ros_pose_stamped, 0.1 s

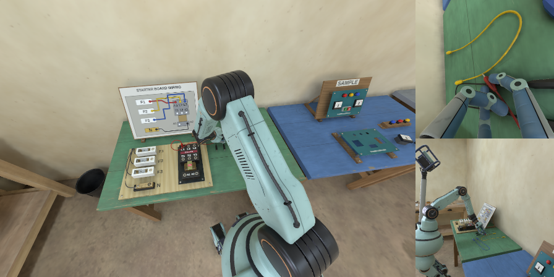R 527 -94 24, 34 -66 -67, -30 60 -74, 26, tips 0 28 103, 14 9 147, -15 8 147. Base. Head -20 53. Camera 43 184 718, 56 -20 -80, -34 -94 0
pose: {position: {x: 0.5270, y: -0.0939, z: 0.0239}, orientation: {x: -0.213, y: 0.889, z: -0.394, w: 0.095}}
gripper: {position: 0.0256}
thumb: {thumb_x: 0.0000, thumb_y: 0.0280, thumb_z: 0.1027}
index: {index_x: 0.0145, index_y: 0.0088, index_z: 0.1468}
middle: {middle_x: -0.0151, middle_y: 0.0085, middle_z: 0.1469}
base: {forward: 0.0000, left: 0.0000, turn_left: 0.000}
head: {pan: -0.345, tilt: 0.927}

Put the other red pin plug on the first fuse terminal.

pose: {position: {x: 0.5282, y: -0.0945, z: 0.0214}, orientation: {x: -0.211, y: 0.889, z: -0.394, w: 0.095}}
thumb: {thumb_x: 0.0000, thumb_y: 0.0281, thumb_z: 0.1022}
index: {index_x: 0.0146, index_y: 0.0089, index_z: 0.1469}
middle: {middle_x: -0.0150, middle_y: 0.0085, middle_z: 0.1469}
